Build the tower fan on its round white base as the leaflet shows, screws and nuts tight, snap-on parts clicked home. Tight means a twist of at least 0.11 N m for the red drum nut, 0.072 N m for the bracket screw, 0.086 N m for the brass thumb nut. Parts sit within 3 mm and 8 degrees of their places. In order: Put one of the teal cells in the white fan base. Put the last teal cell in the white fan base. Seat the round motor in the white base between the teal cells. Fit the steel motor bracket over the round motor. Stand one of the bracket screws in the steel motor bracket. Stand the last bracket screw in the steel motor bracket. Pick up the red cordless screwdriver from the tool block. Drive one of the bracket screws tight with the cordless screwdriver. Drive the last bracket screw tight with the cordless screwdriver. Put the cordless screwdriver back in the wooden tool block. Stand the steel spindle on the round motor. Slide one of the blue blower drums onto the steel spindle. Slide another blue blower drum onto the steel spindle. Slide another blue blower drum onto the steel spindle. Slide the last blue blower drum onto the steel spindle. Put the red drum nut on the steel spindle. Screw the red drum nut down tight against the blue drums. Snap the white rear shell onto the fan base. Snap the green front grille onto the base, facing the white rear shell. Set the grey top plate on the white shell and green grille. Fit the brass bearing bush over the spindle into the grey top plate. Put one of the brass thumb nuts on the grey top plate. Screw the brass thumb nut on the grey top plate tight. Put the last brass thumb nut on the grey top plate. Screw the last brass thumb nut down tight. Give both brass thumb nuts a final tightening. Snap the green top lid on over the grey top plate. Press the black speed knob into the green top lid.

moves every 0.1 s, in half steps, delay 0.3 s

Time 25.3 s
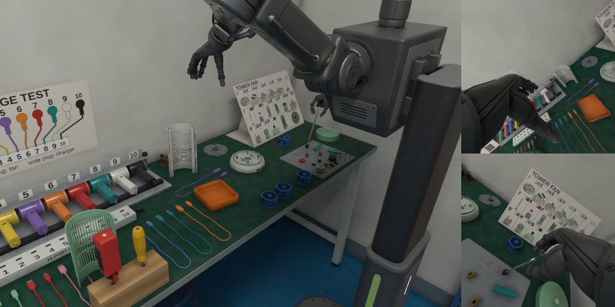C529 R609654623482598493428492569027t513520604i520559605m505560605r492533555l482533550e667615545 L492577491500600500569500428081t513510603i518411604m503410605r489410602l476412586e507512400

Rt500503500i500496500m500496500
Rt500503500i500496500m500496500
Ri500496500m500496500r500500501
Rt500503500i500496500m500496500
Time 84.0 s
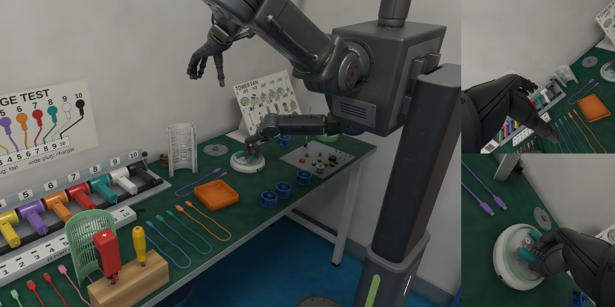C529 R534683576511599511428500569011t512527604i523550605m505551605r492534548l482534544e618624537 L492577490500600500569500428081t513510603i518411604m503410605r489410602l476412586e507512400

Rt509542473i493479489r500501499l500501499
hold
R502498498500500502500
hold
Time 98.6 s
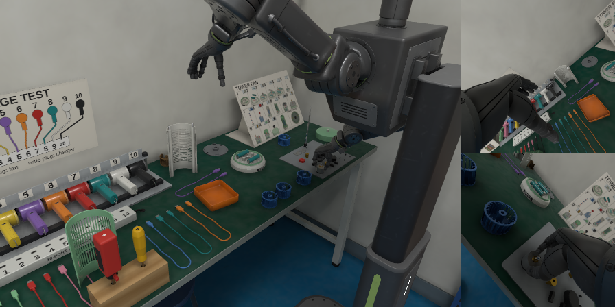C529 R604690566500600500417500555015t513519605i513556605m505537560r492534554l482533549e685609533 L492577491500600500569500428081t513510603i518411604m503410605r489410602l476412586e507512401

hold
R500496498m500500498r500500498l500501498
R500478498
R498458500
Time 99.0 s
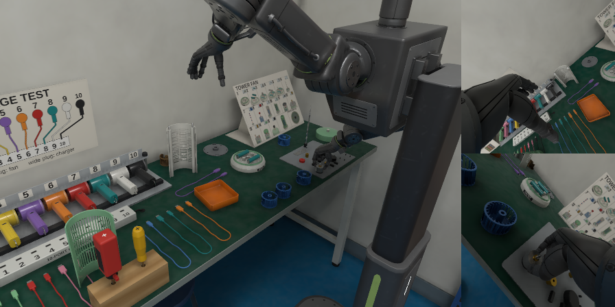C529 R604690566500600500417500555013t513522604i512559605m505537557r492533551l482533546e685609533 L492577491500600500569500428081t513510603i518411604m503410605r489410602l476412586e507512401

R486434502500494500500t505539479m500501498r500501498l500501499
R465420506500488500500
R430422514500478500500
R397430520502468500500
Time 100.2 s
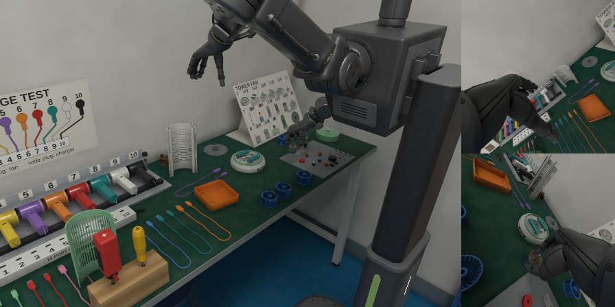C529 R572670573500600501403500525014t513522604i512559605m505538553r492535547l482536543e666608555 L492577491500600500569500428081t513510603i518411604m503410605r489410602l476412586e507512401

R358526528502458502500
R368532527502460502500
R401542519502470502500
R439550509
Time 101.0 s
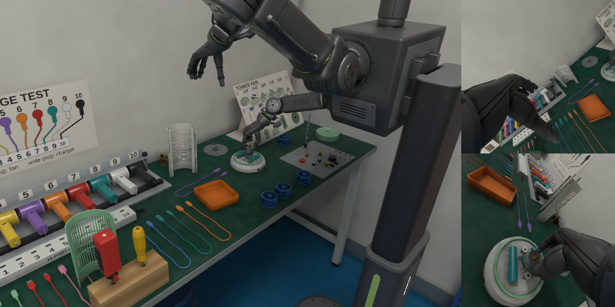C529 R530678582498600500402498482014t513522604i512560605m505538553r492535547l482536543e617609560 L492577491500600500569500428081t513510603i518411604m503410605r489410602l476412586e507512400

hold
hold
R502500500
R504504498500500502500
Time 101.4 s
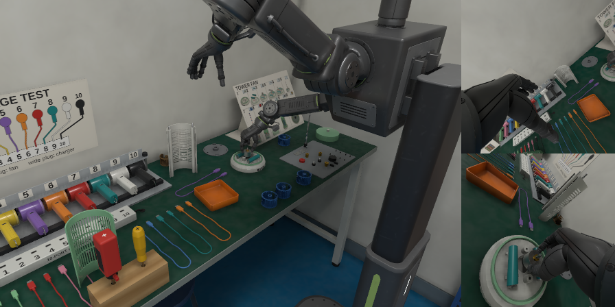C529 R529681582498600501402498480014t513522604i512560605m505538553r492535547l482536543e613609558 L492577490500600500569500428081t513510603i518411604m503410605r489410602l476412586e507512400

R506508499
R506512499
R506512501
R504512500498500502500
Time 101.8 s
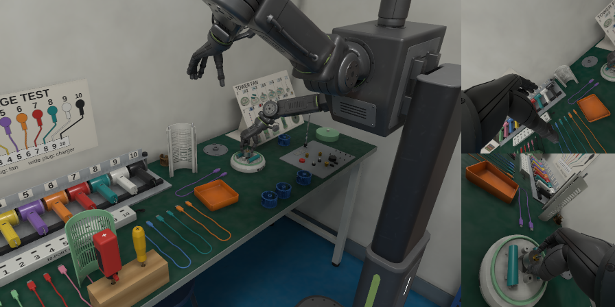C529 R528682582497600501402498480014t513522604i512560605m505538553r492535547l482536543e613609558 L492577490500600500569500428081t513510603i518411604m503410605r489410602l476412586e507512400

R502510500
R502510498
R502496498
hold
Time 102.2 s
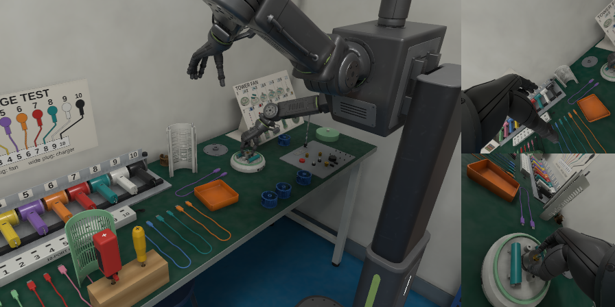C529 R529684582497600500402497480014t513522604i512560605m505538553r492535547l482536543e612610557 L492577490500600500569500428081t513510603i518411604m503410605r489410602l476412586e507512400

R500494500
Rt504538480r499501500
hold
R502498498
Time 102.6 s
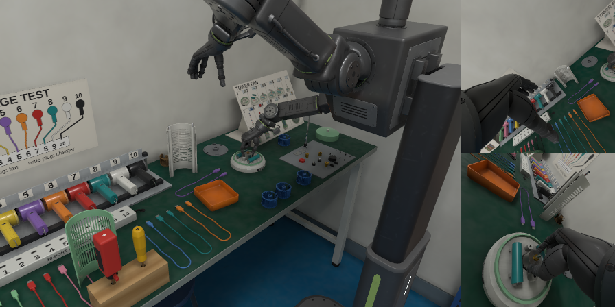C529 R529684582496600500402496480014t513522604i512559605m505538553r492535547l482536543e612610557 L492577490500600500569500428081t513510603i518411604m503410605r489410602l476412586e507512400

hold
R502496500
R502494500
hold
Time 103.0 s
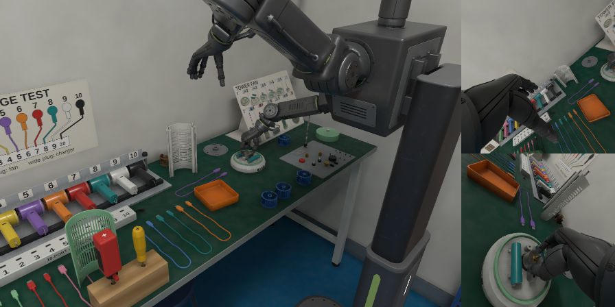C529 R529684582496600500402496480014t513522604i512559605m505538553r491536547l482536543e612610557 L492577490500600500569500428081t513510603i518411604m503410605r489410602l476412586e507512400

R502496498
hold
hold
hold
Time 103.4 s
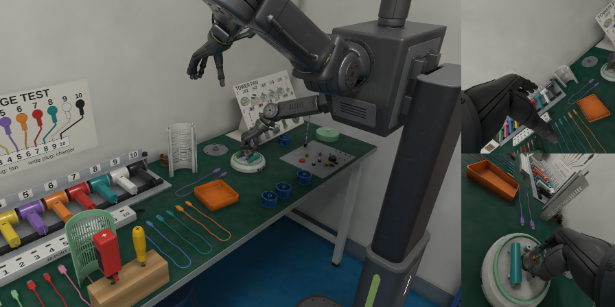C529 R529684582496600499402496480014t512522604i512560605m505538553r491536547l481536543e612610557 L492577491500600500569500428081t513510603i518411604m503410605r489410602l476412586e507512400

hold
R504498498
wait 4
R504502500500500498500
R502506500
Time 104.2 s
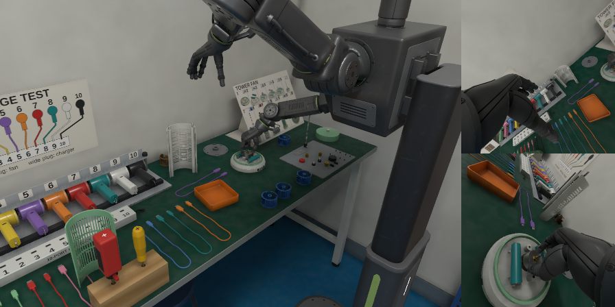C529 R529684582496600500402496480014t512522604i512560605m505538553r491536547l481536543e612610557 L492577490500600500569500428081t513510603i518411604m503410605r489410602l476412586e507512400

R502510498
R502510498
R502496500
hold
hold
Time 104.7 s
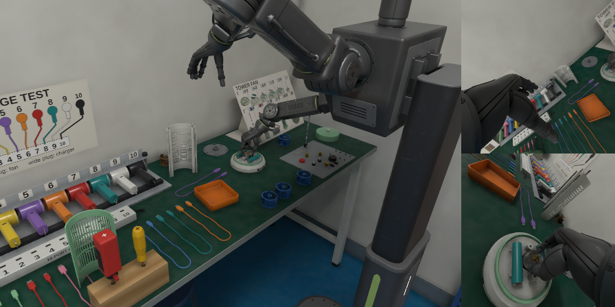C529 R529685582497600500402497480014t513522604i512559605m505538553r491536547l481536543e611610557 L493577490500600500569500428081t513510603i518411604m503410605r489410602l476412586e507512400

hold
hold
hold
R502498498
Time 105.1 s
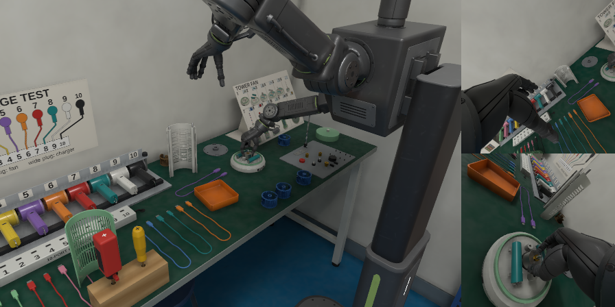C529 R529684582497600499402497480014t512522604i512559605m505538553r491536547l481536543e611610557 L492577491500600500569500428081t513510603i518411604m503410605r489410602l476412586e507512400

hold
R504498496498500502500
R504502496
R504506496
R502508498
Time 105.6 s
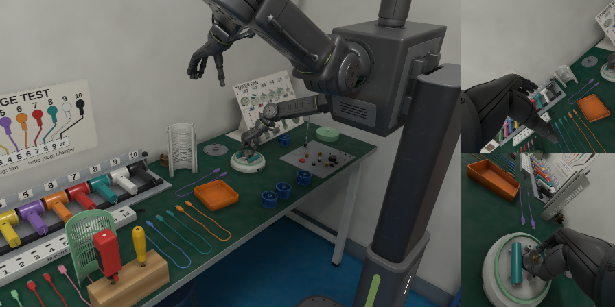C529 R529684582497600500402497480014t512522604i512559605m505538553r491536547l481536543e612610557 L492577490500600500569500428081t513510603i518411604m503410605r489410602l476412586e507512400

R502510498
R502510500
R502510500
hold
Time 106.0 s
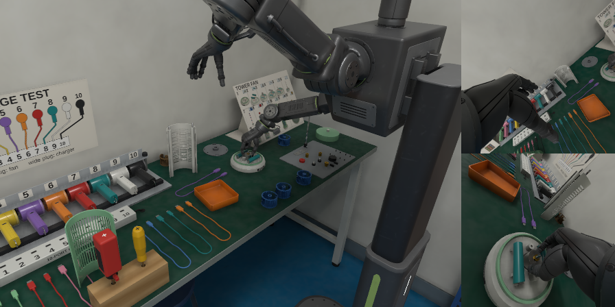C529 R530685582497600499402496480014t512522604i512560605m505538553r491536547l481536543e611610556 L492577490500600500569500428081t513510603i518411604m503410605r489410602l476412586e507512400

hold
R502498498
hold
hold
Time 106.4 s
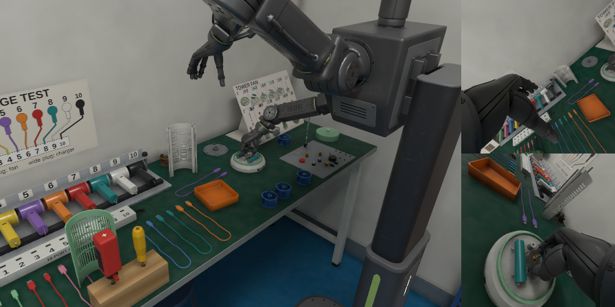C529 R529687582497600499402496480014t512522604i512559605m505538553r491536547l481536543e609610555 L492577490500600500569500428081t513510603i518411604m503410605r489410602l476412586e507512400

hold
hold
hold
Rt502525491i505470488
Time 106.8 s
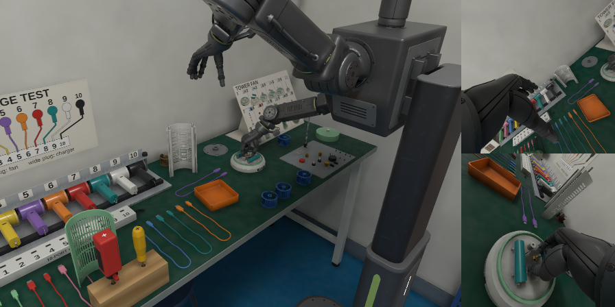C529 R529687582497600499402497480014t512522604i512559605m505538553r491536547l481536543e610610555 L492577490500600500569500428081t513510603i518411604m503410605r489410602l476412586e507512400

Rt500504499i501494499
Rt500499500i499501500
Rt500499500i498502500
Rt500499500i499502500
Rt501499500i500502500
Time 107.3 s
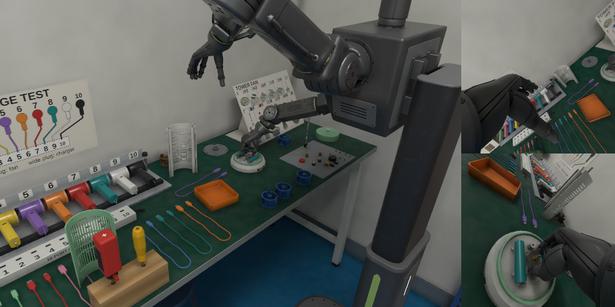C529 R529687582497600499402496480015t512521604i514559605m505538553r491536547l481536543e610610555 L492577490500600500569500428081t513510603i518411604m503410605r489410602l476412586e507512400

Rt501493500i500506500m500499503r500499502l500499502
Rt501492500i500507500m500499506r500499503l500499503
Ri500508500m500499506r501497504l500499503
Rt502493500i500509500m500500505r500499505l501498504
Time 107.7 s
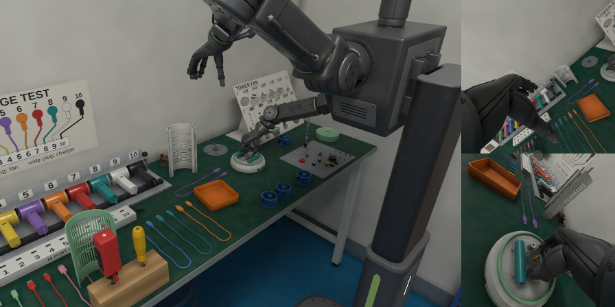C529 R529687582497600499402496480018t512519604i512562605m505538553r491536547l481536543e610610555 L492577490500600500569500428081t513510603i518411604m503410605r489410602l476412586e507512400

Ri500510500m500500504l501499503
Rt503494501i500510500r500501503l500500502
Rt503495501i500511500r500500502l500500501
Rr500500502l500500501
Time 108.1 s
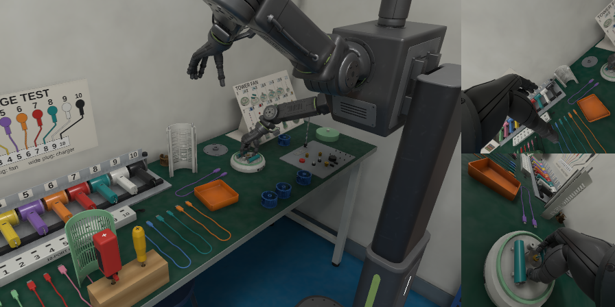C529 R529687582497600499402496480022t511515604i513563605m505536560r492533552l482533547e610610556 L492577490500600500569500428081t513510603i518411604m503410605r489410602l476412586e507512400

R500494496t503497501i499511500l501499502
R500480496
R500460496t502501500i499503500
R502438498t502508499i500491499m500500499r500500499l500500499
R504432498t501519496i502478497m500500498r500500498l500500498
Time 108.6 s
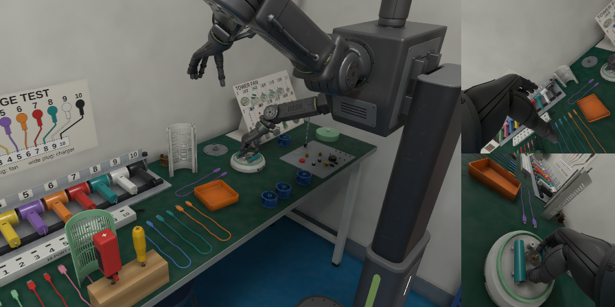C529 R530686582497600499402496480026t511512605i513566605m505536562r492534555l482533550e610610556 L492577491500600500569500428081t513510603i518411604m503410605r489410602l476412586e507512400

R504450498t502529491i504469491m500500497r500500497
Rt499494501i499506501m500500501r500500501l500500501
hold
hold
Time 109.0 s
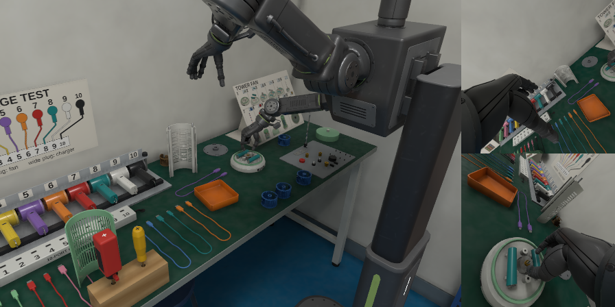C529 R529679582497600499402497480015t513520604i513559604m505536561r492534555l482533549e616609559 L492577490500600500569500428081t513510603i518411604m503410605r489410602l476412586e507512400

Ri499506501
hold
hold
Rt500498500i500502500
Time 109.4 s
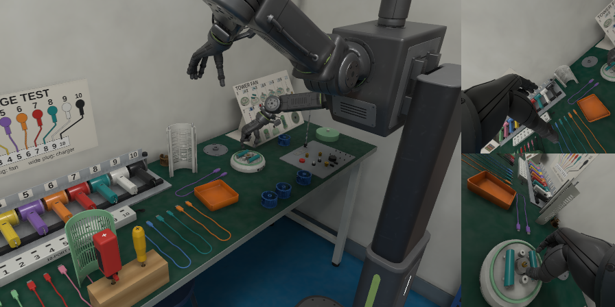C529 R529676582497600499402496480022t512515605i512564605m505536562r492534555l482533550e617609560 L492577490500600500569500428081t513510603i518411604m503410605r489410602l476412586e507512400

Rt500492501i500510501
Rt500483501i500518500
Rt500479499i500520498
Rt501484497i501514497
hold
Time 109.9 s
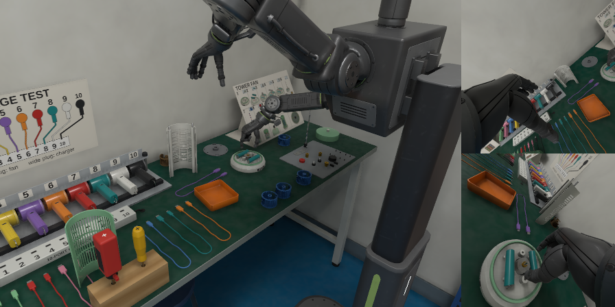C529 R529676582497600499402496480032t512509605i512571606m505536562r492534556l482533550e617609560 L492577490500600500569500428081t513510603i518411604m503410605r489410602l476412586e507512400

hold
Ri500501500
hold
hold
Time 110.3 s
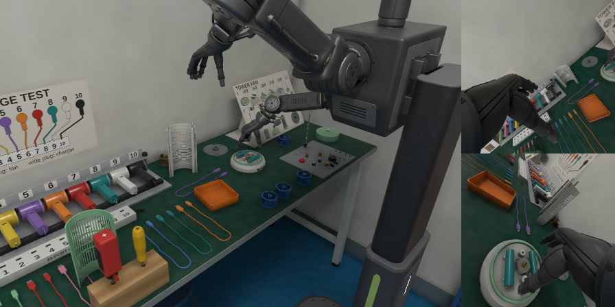C529 R529676582497600499402496480059t513490603i513589604m505536562r492534556l482533550e617609560 L492577490500600500569500428081t513510603i518411604m503410605r489410602l476412586e507512400

hold
R540502517500518500500t500507501i500497501
R581506534500536498500t500511498i500492501
R613508548500552498500t500515492i500489497
R625508553500556498500t500514487i500488491
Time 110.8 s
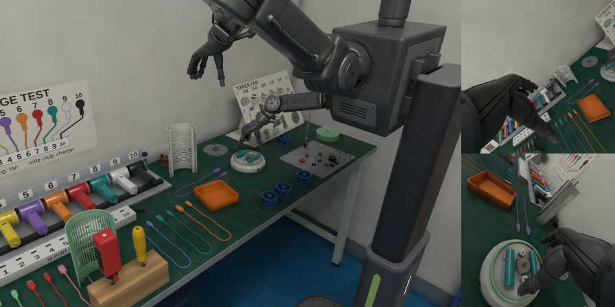C529 R529676582497600499402496481060t513490603i513589604m505536562r492534556l482533550e617609560 L492577490500600500569500428081t513510603i518411604m503410605r489410602l476412586e507512400

R627508553500558500500t500511490i500488487
R625510553500558500500t500510494i500490490
R624510555500560498500t500504498i501490495
R624510555500560498500t500505499i500497499
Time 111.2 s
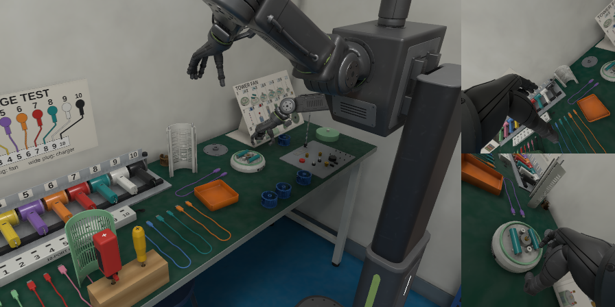C529 R547677589498600500400498508035t513508594i513574599m505536562r492534556l482533550e633611562 L493577490500600500569500428081t513510603i518411604m503410605r489410602l476412586e507512400

R624510555500560498500t500502500i500498500
R625510553500560498500t500506499i500495498m500500499r500500499l500500499
R625510553500558498500t500499500i500498500m500500501r501500500l501500500
R621512552500556498500t500500499i500497500m499500500r501500500
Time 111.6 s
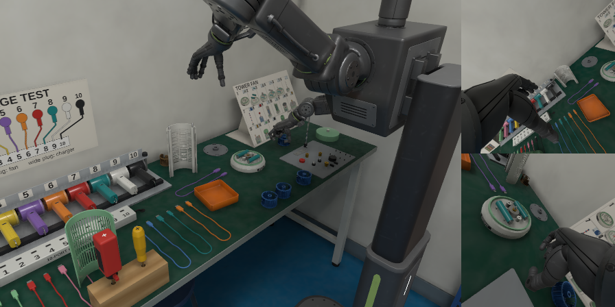C529 R566679598498600500409499541023t513515591i513564592m505536562r492534556l482533550e650611560 L492577491500600500569500428081t513510603i518411604m503410605r489410602l476412586e507512400

R594530541500544498500t501509498i502490497m500500498r500500498l500500499
R563548526500530498500t500501500i500498500m500501500r499500500l499500500
R533544512500516498500i499503501m500500501l500500501
R514528504l500500501
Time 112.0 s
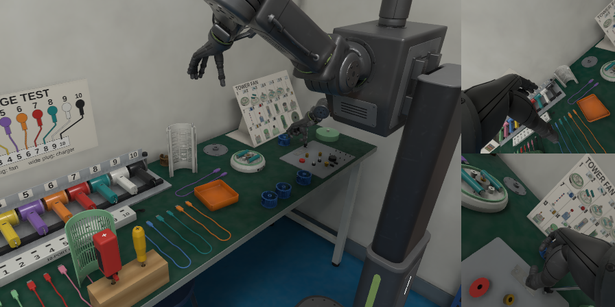C529 R586681607499600500426499567019t513517590i514560591m505536562r492534555l483533550e662610555 L493577491500600500569500428081t513510603i518411604m503410605r489410602l476412586e507512400

hold
Ri500501500
hold
hold
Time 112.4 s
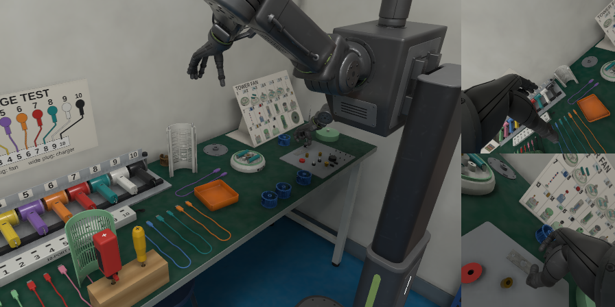C529 R592687610500600500433500574018t513518590i514561591m505536563r491534555l482533550e663612552 L492577491500600500569500428081t513510603i518411604m503410605r489410602l476412586e507512400

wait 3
R500500500
hold
hold
R500498498
hold
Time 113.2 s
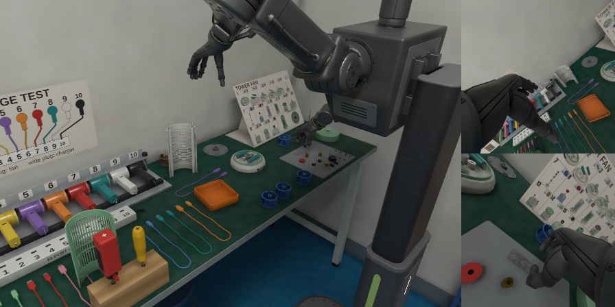C529 R592687610500600500433500574019t513518590i514561591m505536563r491534555l482533550e663613552 L492577491500600500569500428081t513510603i518411604m503410605r489410602l476412586e507512400

hold
R500522496
R500542496500502500500
R500554496
R500550498
R500534498
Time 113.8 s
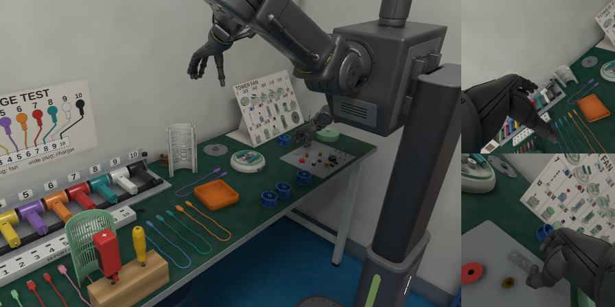C529 R592689609500600500433500574019t513518590i514561591m505536563r491534555l482533550e662613552 L493577491500600500569500428081t513510603i518411604m503410605r489410602l476412586e507512400

R502518498
hold
hold
hold
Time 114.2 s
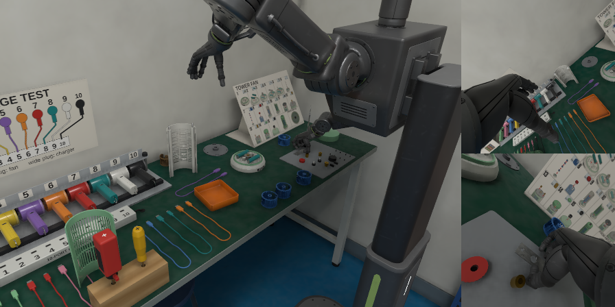C529 R592696609500600500434500575019t513518590i514561591m505536563r491534555l482533550e658616551 L492577491500600500569500428081t513510603i518411604m503410605r489410602l476412586e507512400

hold
R500500500
R500504500
R500506500
R500506498
R500506498
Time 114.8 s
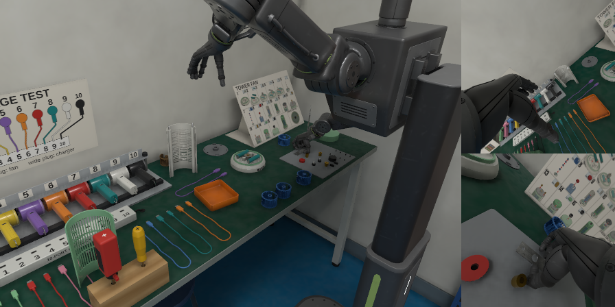C529 R592697609500600500434500575019t513518590i514561591m505536563r491534555l482533550e657616550 L493577491500600500569500428081t513510603i518411604m503410605r489410602l476412586e507512400

R500508498
R502498498i500501501
R502498498
Rt501499501
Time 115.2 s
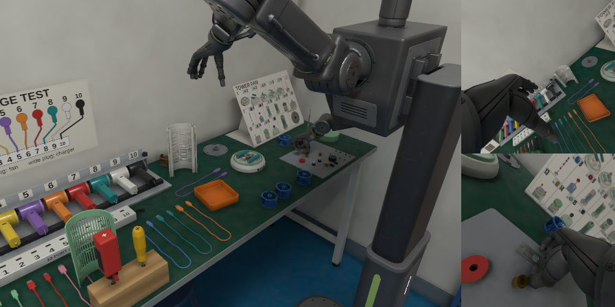C529 R591698609500600500434500575018t513518590i514561591m505536563r491534555l482533550e656616551 L493577490500600500569500428081t513510603i518411604m503410605r489410602l476412586e507512400

hold
Ri499502501
Ri499502502
Rt500501500i500500501
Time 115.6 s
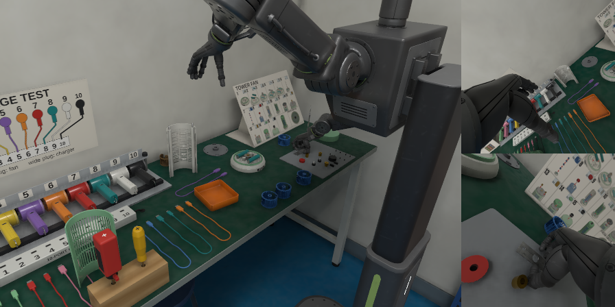C529 R591698609500600500434500575019t513518590i514561591m505536563r491534555l482533550e656616551 L492577491500600500569500428081t513510603i518411604m503410605r489410602l476412586e507512400

Rt500505500i500495501
hold
Ri501495500
Rt501502500i501495500
R502502496i501495500
